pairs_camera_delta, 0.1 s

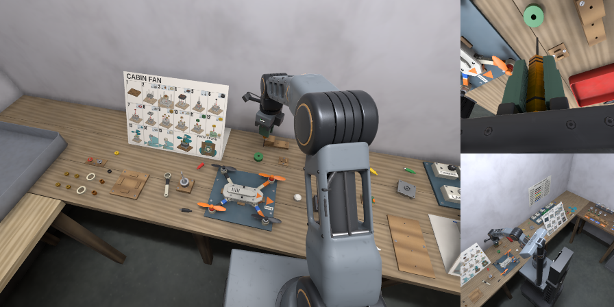R 129 -83 799, 0 62 79, 55 -66 52, 17. Base. Head 8 52. Camera 748, 0 -62 -79

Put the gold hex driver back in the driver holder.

position x=+21 y=-34 z=+34 rotation rx=+0.3 ry=+16.9 rz=+21.7 grip=-17 | base forward=+0 left=+0 turn_left=+0.0
